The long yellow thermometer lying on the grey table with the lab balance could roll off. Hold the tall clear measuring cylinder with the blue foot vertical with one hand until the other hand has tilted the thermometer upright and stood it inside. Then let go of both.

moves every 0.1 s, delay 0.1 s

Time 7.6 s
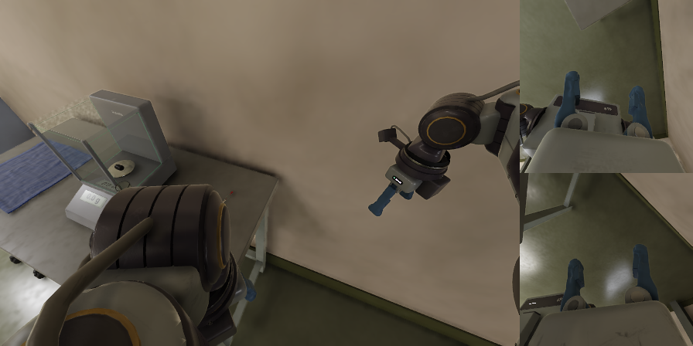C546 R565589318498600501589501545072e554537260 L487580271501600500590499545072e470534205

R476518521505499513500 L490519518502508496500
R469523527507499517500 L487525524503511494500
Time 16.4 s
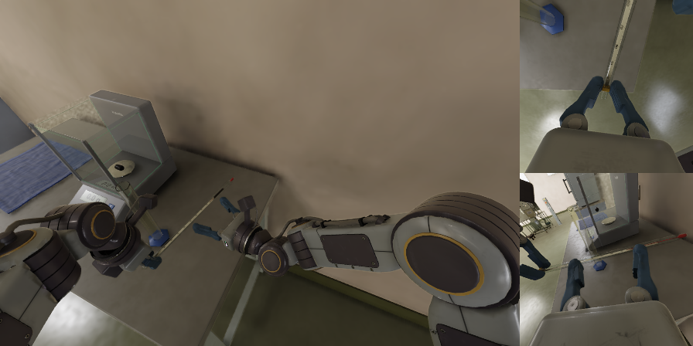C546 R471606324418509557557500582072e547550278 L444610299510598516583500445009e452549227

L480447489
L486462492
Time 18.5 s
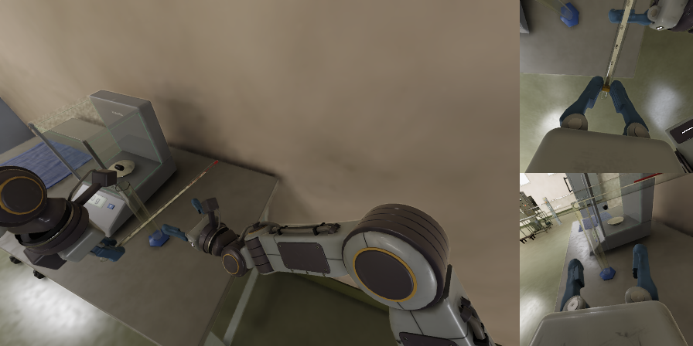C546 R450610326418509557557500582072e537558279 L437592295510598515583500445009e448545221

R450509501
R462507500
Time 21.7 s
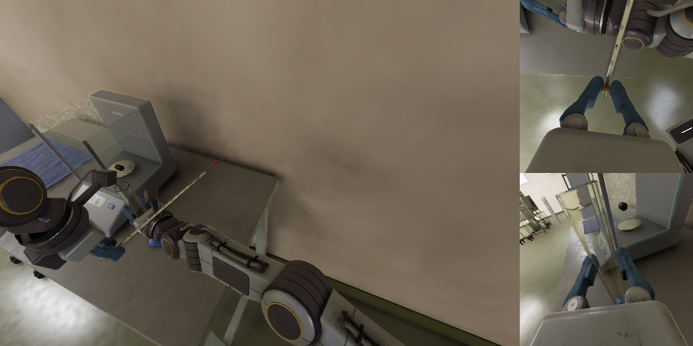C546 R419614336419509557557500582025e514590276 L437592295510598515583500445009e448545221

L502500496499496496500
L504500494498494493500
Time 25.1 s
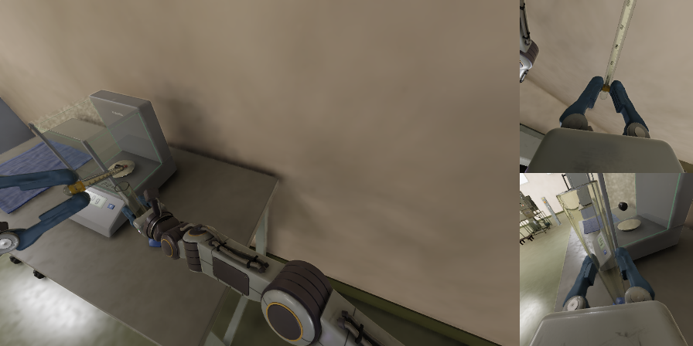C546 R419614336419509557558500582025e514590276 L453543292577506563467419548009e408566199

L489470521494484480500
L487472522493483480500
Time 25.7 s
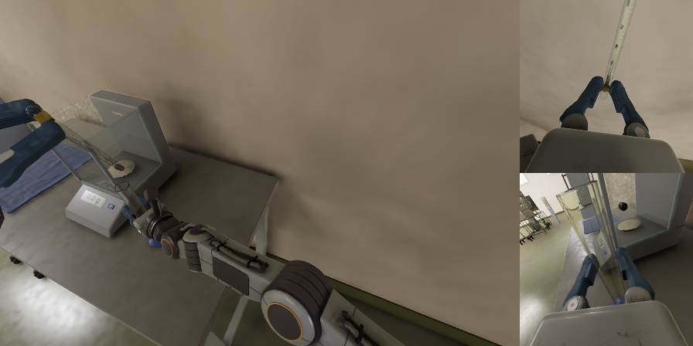C546 R419614336419509557558500582025e514590276 L447529303557493582431442543009e411563203

L479481523492482482500
L477484523492482482500
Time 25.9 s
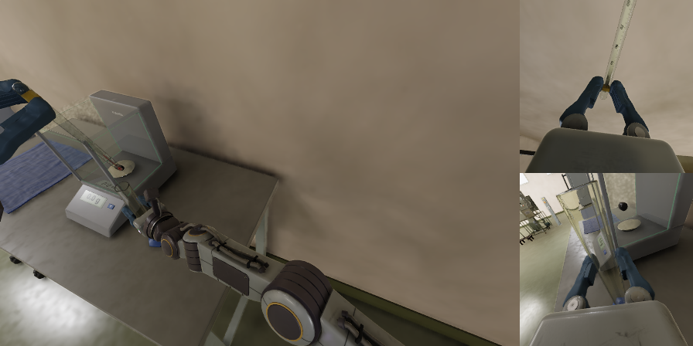C546 R419614336419509557558500582025e514590276 L443525307546491588419454537009e413561205

L475487523492482483500
L474489522491482483500
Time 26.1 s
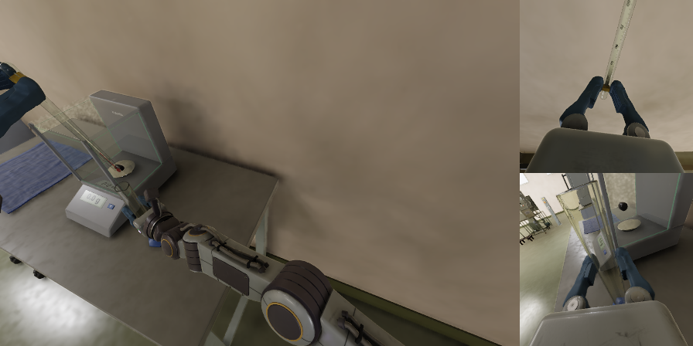C546 R419614336419509557558500582025e514590276 L439523311536491593412464531009e416559207

L473492522491481483500
L472495521491481483500
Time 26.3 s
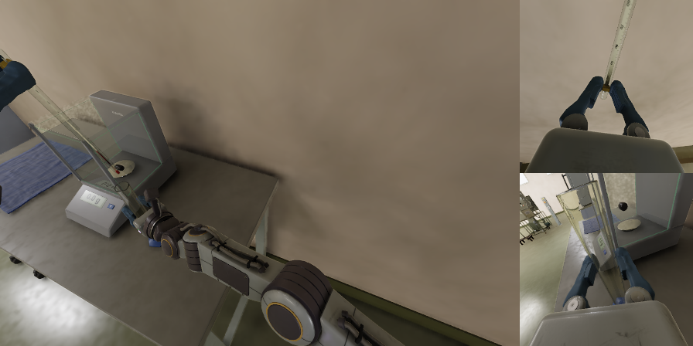C546 R419614336419509557558500582025e514590276 L436522314529492595408471526009e417558208

L471497520491482483500
L471499518491483484500
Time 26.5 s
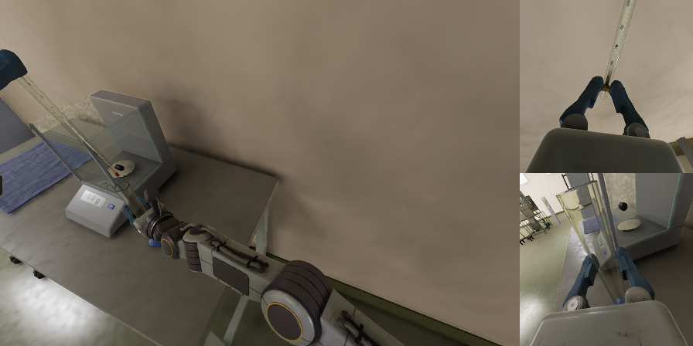C546 R419614336419509557558500582025e514590276 L431521318516495599402484515009e422555212

L475501515492485487500
L480502512494487490500
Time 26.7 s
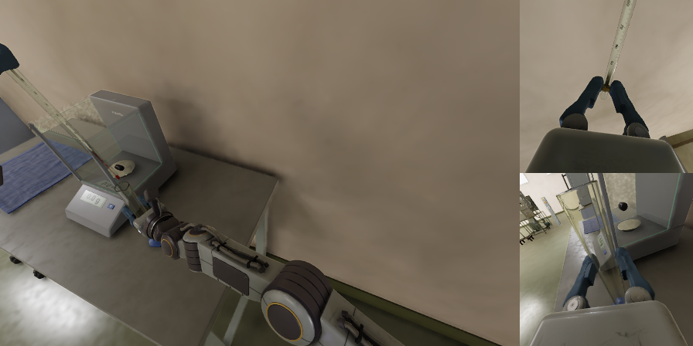C546 R419614336419509557558500582025e514590276 L426521321508499600401493507009e426553215

L486501508496491493500
L491501505
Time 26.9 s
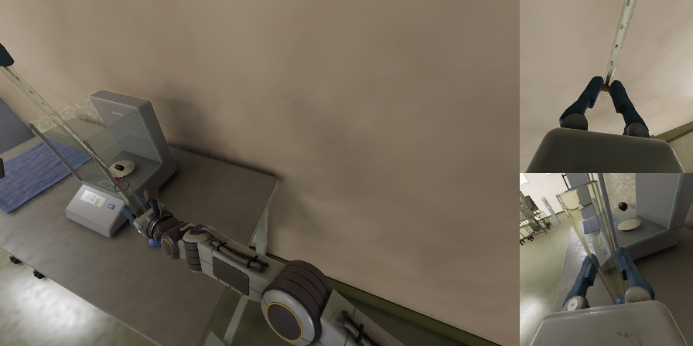C546 R419614336419509557558500582025e514590276 L424521322502501600400498502009e429552217

hold
L498500501499499499500
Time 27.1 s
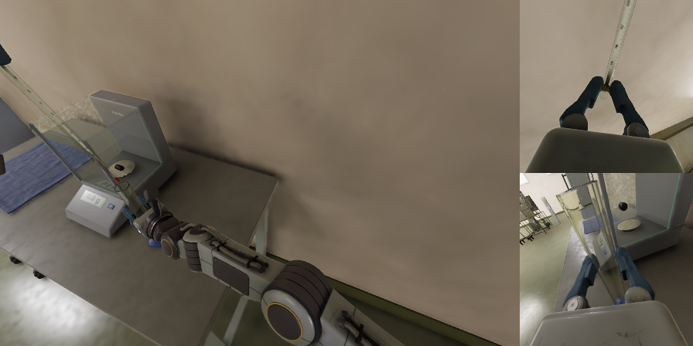C546 R419614336419509557558500582025e514590276 L423521323500502600400499500009e430552218

hold
hold
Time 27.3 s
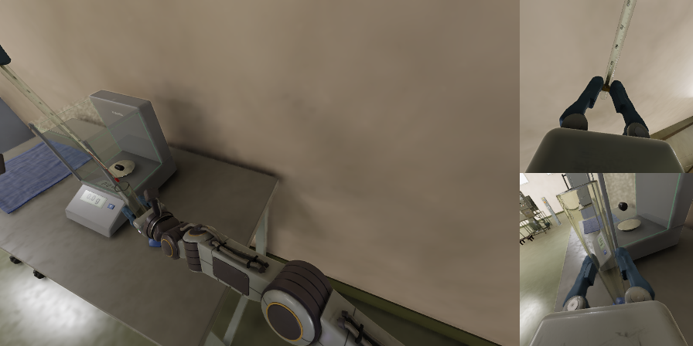C546 R419614336419509557557500582025e514590276 L422521323499503600400500499009e430552218

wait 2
L500501500
L500503500
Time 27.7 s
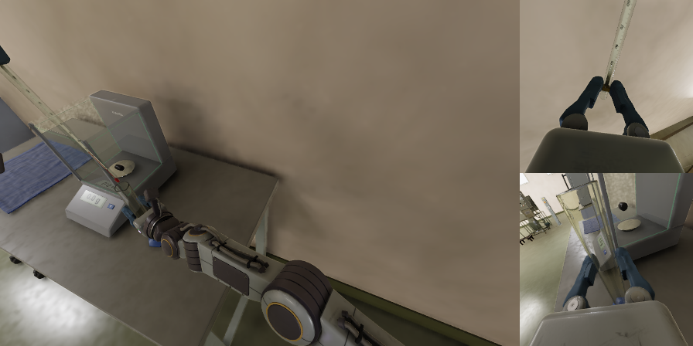C546 R419614336419509557557500582025e514590276 L422521323499503600400500499009e431552218

L499508501
L499513503499500501500
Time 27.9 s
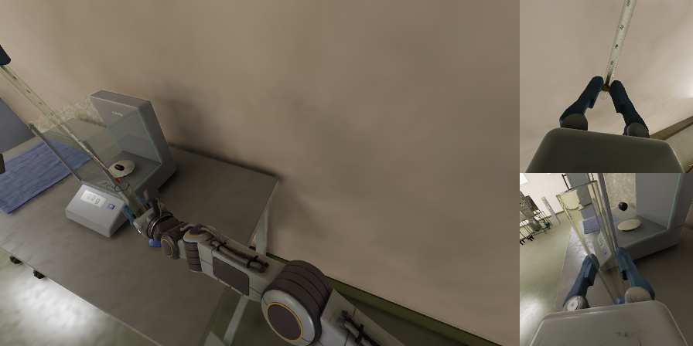C546 R419614336419509557557500582025e514590276 L422521323499503600400500499009e430552218

L499521507498500501500
L499529512496500501500
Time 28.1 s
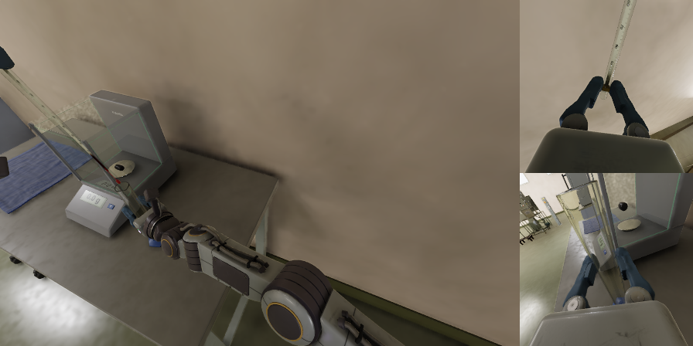C546 R419614336419509557557500582025e514590276 L422524323499503600400499499009e428553218

L499537517494500500500
L499544520492500500500
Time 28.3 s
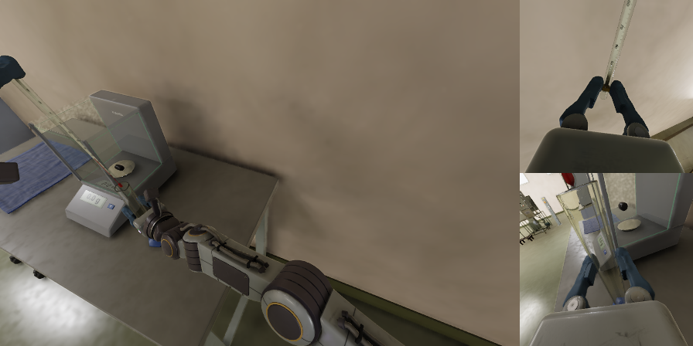C546 R419614336419509557557500582025e514590276 L422527325499505600400499499009e428554218

L500549521491500500500
L500554520491500500500
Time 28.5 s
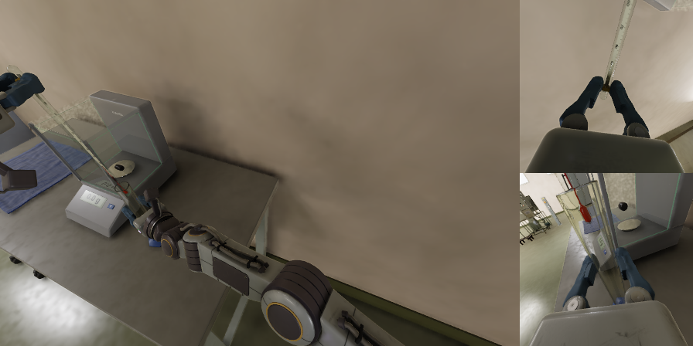C546 R419614336419509557558500582025e514590276 L422535329499510600400499499009e427557221

L500558516492500500500
L500560512494500500500
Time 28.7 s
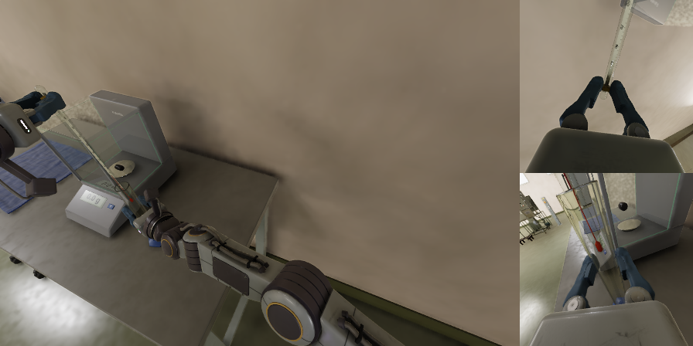C546 R419614336419509557558500582025e514590276 L422544332499515599400499500009e426560223

L500561506
L500561503
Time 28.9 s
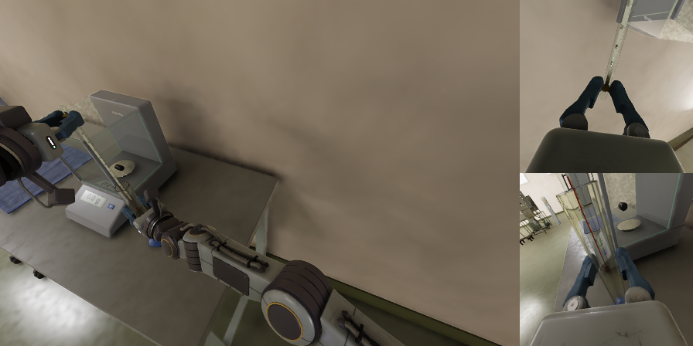C546 R419614336419509557557500582025e514590276 L422554334499518598400499499009e423564223

L500560500e475532494
L500557500
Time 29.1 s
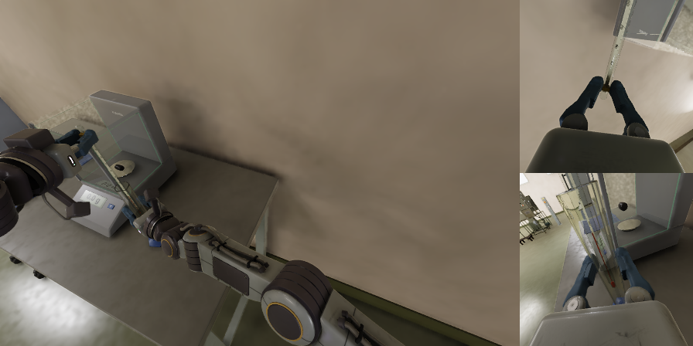C546 R419614336418509557557500582025e514590276 L422563334499519598400499499009e419569222

L500550500
L500541500
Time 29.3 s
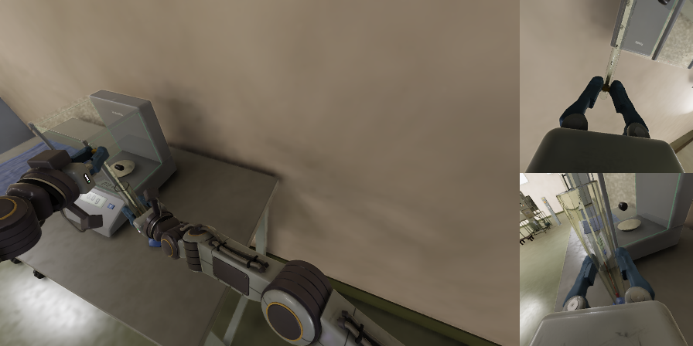C546 R419614336418509557557500582025e514590276 L422573334499519598400499499009e416573221

L500530500
L500521499
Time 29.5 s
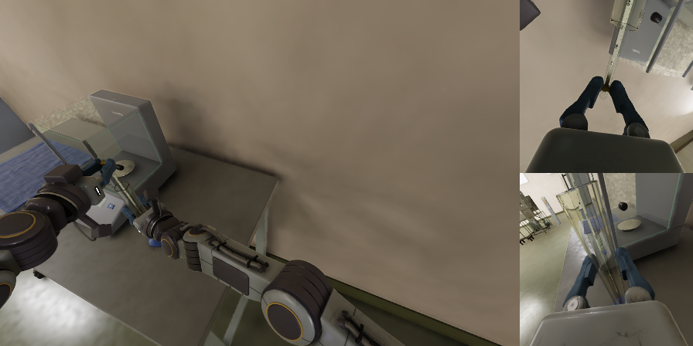C546 R419614336418509557557500582025e514589276 L422578334499519598400499500009e415575221

L500514500
L500508500
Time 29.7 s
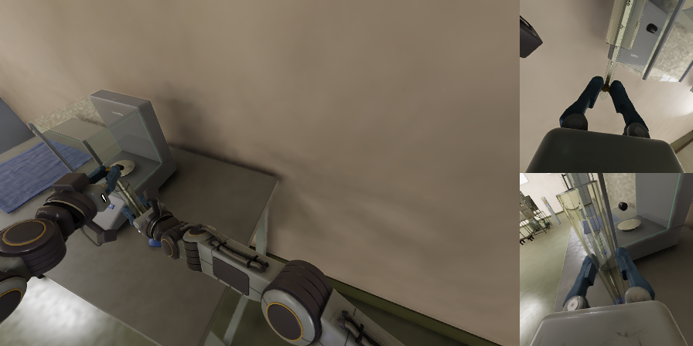C546 R419614336419509557557500582025e514589276 L422582334499519598400499499009e414577220

hold
hold
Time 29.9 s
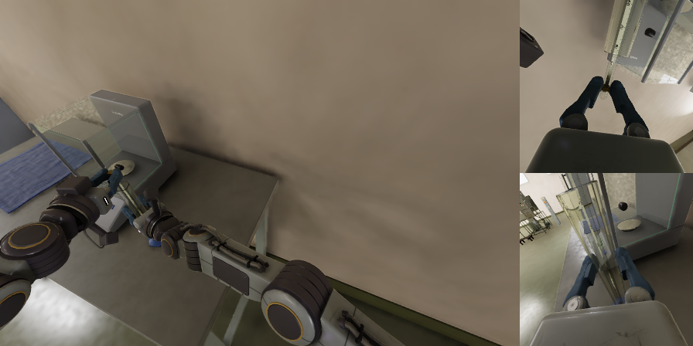C546 R419614336419509557557500582025e514589276 L422583334499519598400499500009e414578220

hold
L500501500
L500503500
hold
L500503500500500500520
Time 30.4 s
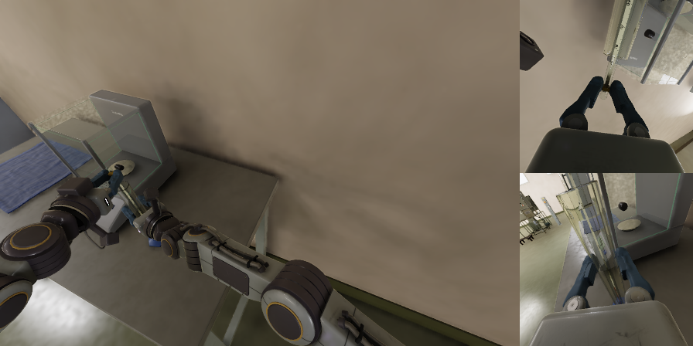C546 R419614336419509557557500582025e514589276 L422584334499518598400499500009e414578220

hold
hold
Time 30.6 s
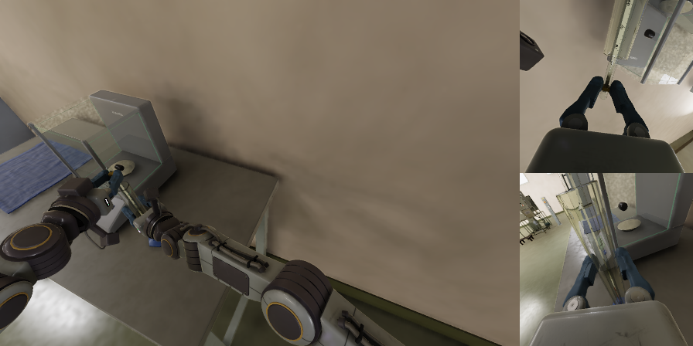C546 R419614336419509557557500582025e514589276 L422584334499518598400499500009e414578220

hold
hold
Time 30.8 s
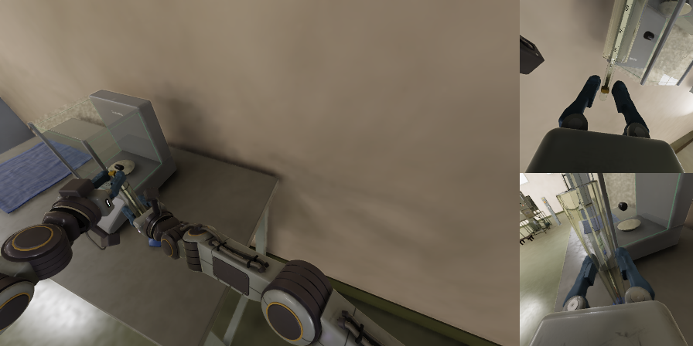C546 R419614336419509557557500582025e514589276 L422585334499519598400499500026e414578220

hold
R500500500500500500518 L500500500500500500515
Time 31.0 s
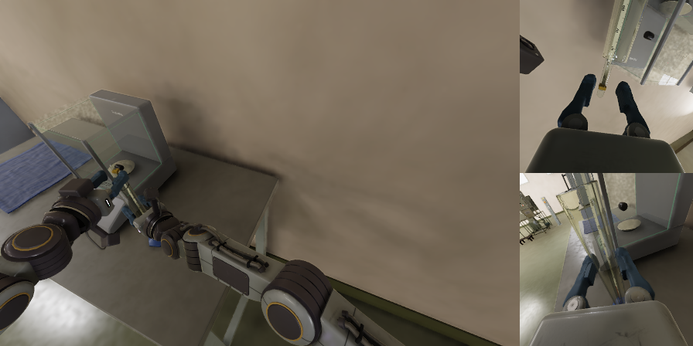C546 R419614336419509557557500582025e514589276 L422585334499519598400499500030e414578220

hold
hold
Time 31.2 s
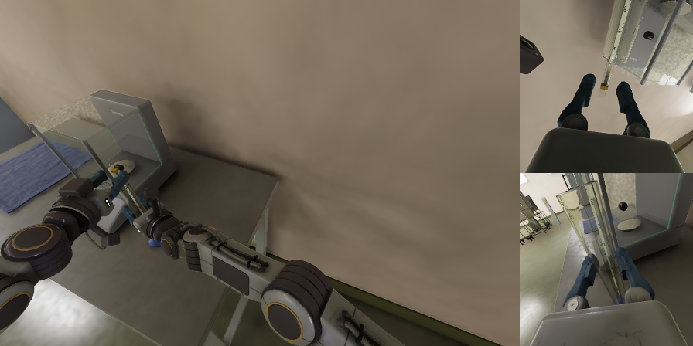C546 R419614336419509557557500582026e514589276 L422585334499519598400499500037e414578220

hold
hold
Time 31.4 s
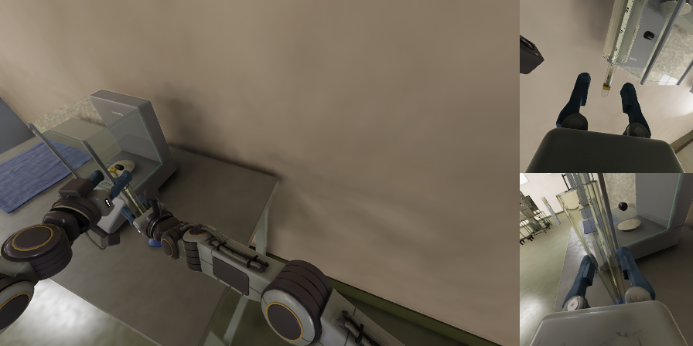C546 R419614336419509557557500582036e514589276 L422585334499519598400499500045e414578220

hold
R500500500500500500528 L500499500500500500527
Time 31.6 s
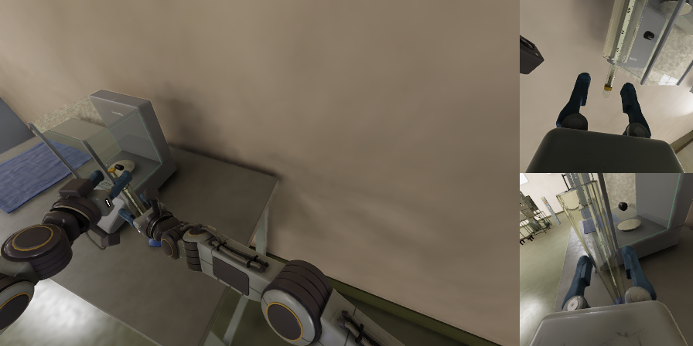C546 R419614336419509557557500582043e514589276 L422585334499519598400499500045e414578220

R501500499 L500499498
R504500497 L500498495
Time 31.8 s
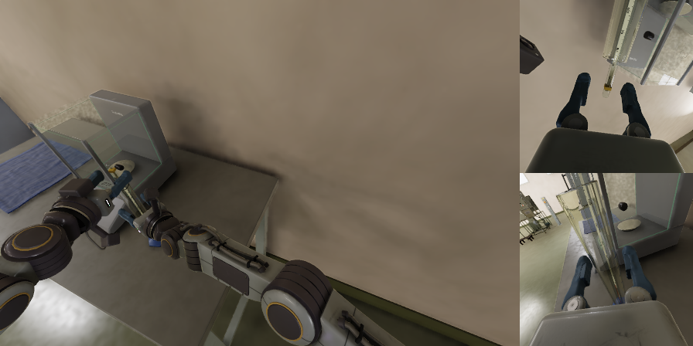C546 R419614336419509557557500582051e514589276 L422584334499519598400499500045e414578220

R511499493 L500496488
R518498488 L500493480
